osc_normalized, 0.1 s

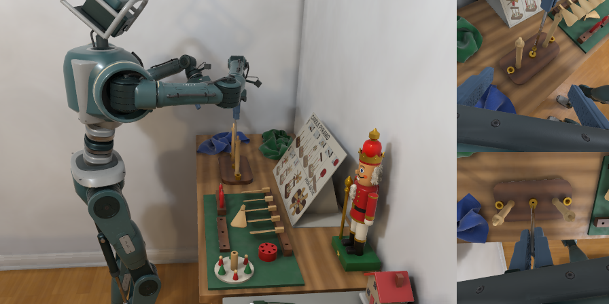R 516 -13 247, 0 0 -100, -16 -99 0, 7. L 466 153 258, 21 -64 -74, -95 -32 0, 110. Base. Camera -176 -1421 773, 39 83 -40, 91 -42 1

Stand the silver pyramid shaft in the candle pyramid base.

[0.001, -0.001, -0.013, 0.000, 0.000, 0.000, 1.00, 0.000, 0.000, 0.000, 0.000, 0.000, 0.000, -1.00, 0.000, 0.000, 0.000]
